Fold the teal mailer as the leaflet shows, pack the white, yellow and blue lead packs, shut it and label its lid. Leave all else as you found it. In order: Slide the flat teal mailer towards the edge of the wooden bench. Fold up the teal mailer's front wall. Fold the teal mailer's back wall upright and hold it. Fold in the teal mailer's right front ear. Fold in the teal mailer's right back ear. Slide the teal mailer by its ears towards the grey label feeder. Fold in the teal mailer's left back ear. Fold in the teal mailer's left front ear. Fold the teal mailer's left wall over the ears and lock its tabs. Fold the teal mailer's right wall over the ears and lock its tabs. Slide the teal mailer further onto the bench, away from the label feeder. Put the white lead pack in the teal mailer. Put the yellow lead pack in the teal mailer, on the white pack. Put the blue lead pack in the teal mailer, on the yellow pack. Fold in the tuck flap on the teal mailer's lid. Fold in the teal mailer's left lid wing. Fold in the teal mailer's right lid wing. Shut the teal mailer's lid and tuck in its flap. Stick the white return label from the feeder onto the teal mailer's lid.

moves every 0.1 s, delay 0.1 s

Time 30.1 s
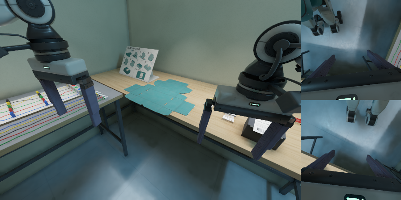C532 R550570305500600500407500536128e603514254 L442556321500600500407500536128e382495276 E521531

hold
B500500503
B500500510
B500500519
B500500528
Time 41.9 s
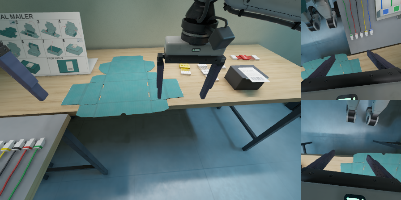C546 R521565321500600500400500503128e589509291 L410550308500599510400500503128e371491237 E501546

L471487538519502503500e493509488
L466482541521502504500e493511487
L459478543523502506500e492513485
L453473544525503509500e492514486
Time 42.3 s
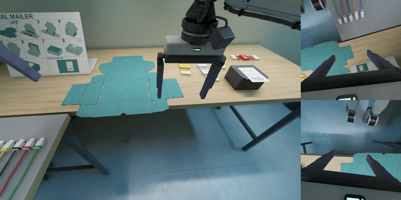C546 R521565321500600500400500502128e589509291 L398544324498593537400496505128e368495232 E501546

L448467543526504512500e491517486
L443462540526504515500e491519488
L440459537526504518500e491521489
L439456532526504522500e491524490
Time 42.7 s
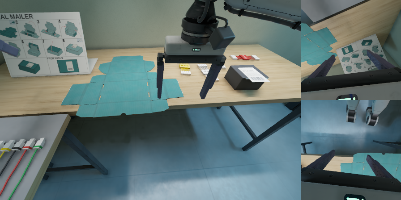C546 R521565321500600500400500502128e589509291 L376530342488571569403478506128e365503226 E501546

L440453527525504526500e492525492
L444452522523504529500e493524496
L451453517522504533500e493526499
L460455514520504537500e493528503
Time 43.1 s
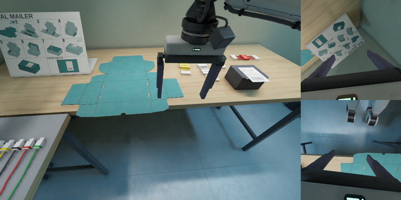C546 R521565321500600500400500502128e589509291 L350510355474534590418443498128e361513223 E501546

L472457513517504540500e494527507
L486461513515504542500e496523509
L500466513513504544500e496524513
L511472513511503546500e497521517
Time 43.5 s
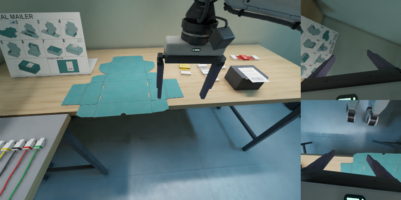C546 R521565321500600500400500503128e589509291 L337492361473492596463409482128e359524226 E501546

L522476515510503547500e498517520
L532484517508503547500e500515522
L542490518507503548500e501512525
Re500499499 L550498519506504550500e503507525
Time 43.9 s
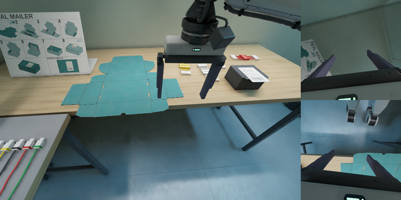C546 R521565321500600500400500502128e589509291 L347482367494466594530410469128e358532234 E501546

L556507519506505551500e504503526
Re500499499 L566513519506507558500e505497527
L563523517504507554500e506494524
L554530512503507551500e506491521
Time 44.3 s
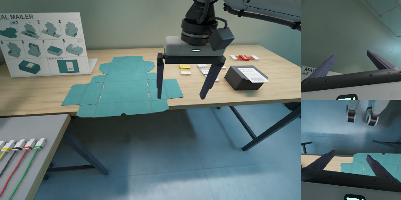C546 R521565321500600500400500503128e589509291 L371485375530467589581459458128e360533245 E501546

Re500502501 L547538511502508550500e506487520
L537541508501509549500e507485519
L526541505500508547500e507484517
L514541502499508545500e508482514
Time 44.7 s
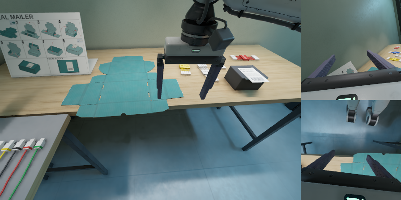C546 R521565321500600500400500502128e589510291 L392500380555497583581527447128e362529254 E501546

L502539499497508543500e508481512
L492535496496507540500e507482510
L485530493495506537500e507481507
L477526492494504534500e507481505
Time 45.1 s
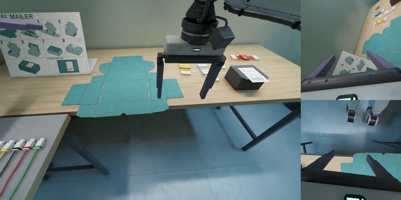C546 R521565321500600500400500502128e589509291 L394517380554536576541567439128e366521259 E501546

L473518490494503530500e506483504
L471513488494503527500e506482503
L471509488493502523500
L473505488494501520500
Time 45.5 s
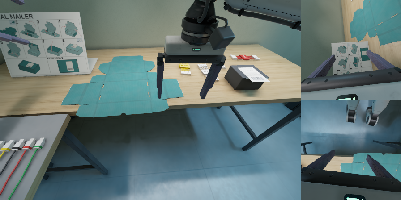C546 R521565321500600500400500502128e589509291 L382526375534564569503573431128e368513261 E501546

L476503489495500516500
L480501490495500513500
L485500493496500510500
L490499495498500506500
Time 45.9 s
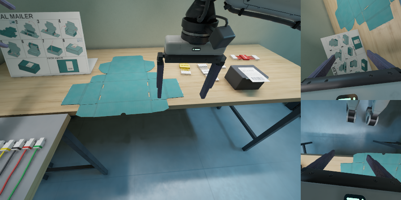C546 R521565321500600500400500502128e589509291 L371527370517576563484565426128e370508261 E501546

hold
hold
L500500500
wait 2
R499504513502506504460 L508511502500500500460e497502497
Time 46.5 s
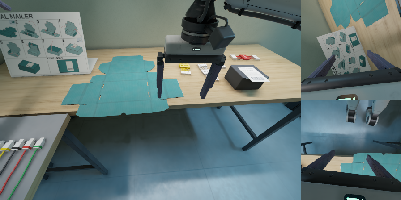C546 R521565321500600500400500502128e589509291 L369527369513578561481563424128e370508261 E501546

R498507526504511508460 L516522504500501499460e495505495
R498509531504513509460 L519526505500502499460
R497509530504513509500 L519525505
R497508530505513509460 L519525505500501498460
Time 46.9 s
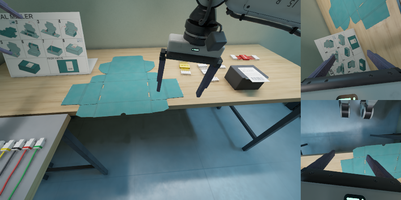C546 R520567330491599505402490516115e591512291 L374535370514578561480563425127e369510259 E501546

R498507531505513509460 L519525505500501498460
R497508530505513509460 L519524504501502498460
R498508530505514509460 L518525504501502499460
R498508531505514509465 L518525504500501499460
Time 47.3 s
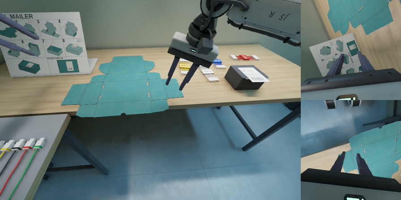C546 R519571343480597514409476534035e594517291 L383545373517577562480564426047e367514259 E501546

R498507531505513509500 L519524505500501498474
R498508530505513509500 L519525505
R498507531505513509500e502507500 L518525504500502499500
R499507531505513509500 L519524505500502499500
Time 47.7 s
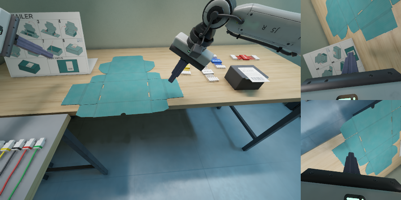C546 R519575357471592526422461549000e595522291 L391557375519577562481564426000e367517260 E501546

R499507531505513509500 L519524505501502498500e501502503
R499508531505513509500 L519525504
R499507530505513509500 L518524504500501499500
R499507530505513509500 L518525505500501499500
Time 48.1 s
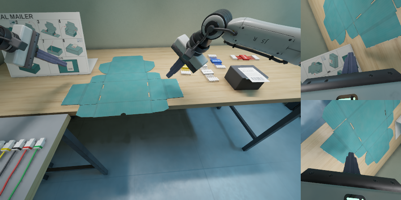C546 R518578371465585539439448560000e595526292 L399568377522576562480565427000e367518262 E501546

R499507531505513509500 L518525505501501498500
R499507531505513509500 L519525504501502498500
R500507528504513508500 L517523504
R500504517503508505500 L511514503
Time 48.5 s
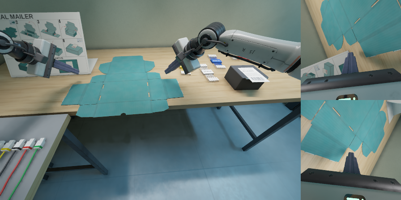C546 R518581384463577552460437566000e593531293 L407579379525575562480566428000e369521266 E501546

R500501506
hold
hold
hold
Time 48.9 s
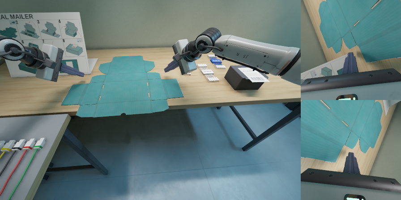C546 R518582389463574556467433567000e592532294 L410582379525575562480566428000e370522267 E501546

hold
R501511498 L500511498
R501521496 L501522496
R501522497 L501522497
R500515498 L500514498
